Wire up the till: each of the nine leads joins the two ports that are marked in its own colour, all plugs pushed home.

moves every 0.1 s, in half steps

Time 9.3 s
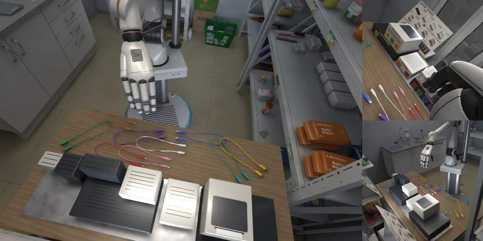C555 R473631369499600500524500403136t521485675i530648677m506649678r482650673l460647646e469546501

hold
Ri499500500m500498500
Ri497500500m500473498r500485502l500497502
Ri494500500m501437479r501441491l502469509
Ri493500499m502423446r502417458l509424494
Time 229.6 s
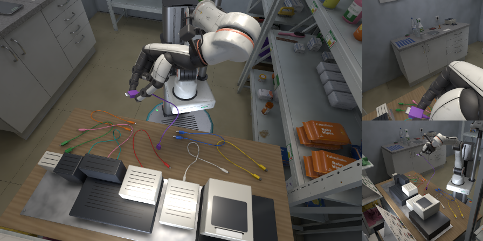C555 R472596338443572461443500582005t522548676i522584678m510564588r486561580l469560572e521590434

hold
R499498503
hold
hold
R498524501
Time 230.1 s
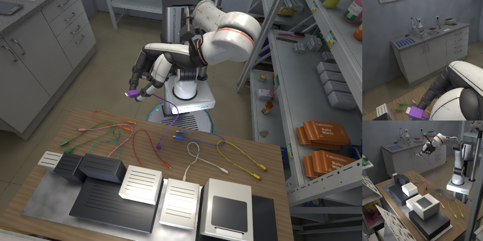C555 R472595338443572461443500582005t522548676i522584678m510564588r486561580l469560572e520590434

R497554502
R492580503502496499500
R488594503503490498500
R482598502507482496500
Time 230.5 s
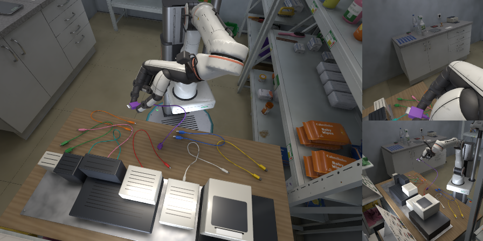C555 R471611338445573459440499580005t522548676i522584678m510564588r486561580l469560572e520589440

R479600502507478493500
R477598501509474492500
R474598501511472491500
R472598502511470491500
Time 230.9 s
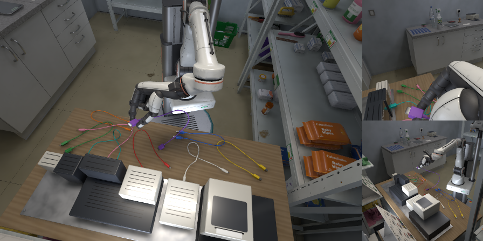C555 R466634337456578455427498568005t522548676i522584678m510564588r486561580l469560572e518587450

R473596499511470491500
R471598500511468491500
R470598498511468491500
R470596498509468492500
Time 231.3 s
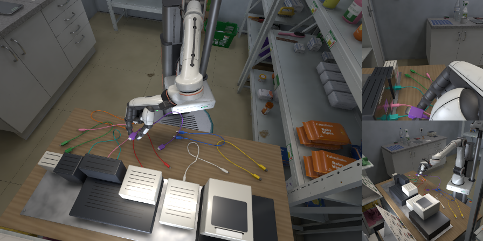C555 R462653336470583453415499552005t522548676i522584678m510564588r486561580l469560572e517586455

R471598496509470492500
R472596494510472493500
R471596493510474493500
R472598490508476494500
